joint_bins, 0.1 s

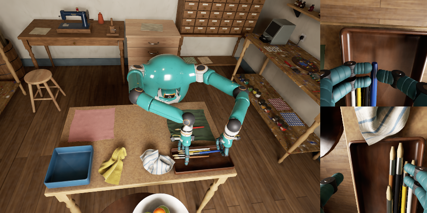R joints 128 34 -88 68 -88 78 62, 643 6 86, 27 0 -96, -96 1 -27, 101, tips 0 -59 145, 12 58 147, -12 59 146. L joints 111 62 -75 75 -84 90 38, 618 243 55, 0 -1 -100, 100 0 0, 6, tips 0 13 130, 12 -10 130, -12 -11 131. Torso joints 372. Base. Camera 1189 -264 1000, -71 14 -69, 13 99 7

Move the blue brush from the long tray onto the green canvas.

128 128 128 128 128 128 128 203 128 128 128 128 128 128 128 128 128 127 134 129 142 129 128 137 0 128 128 128 128 128 128 128 128 128 128 128 128 128
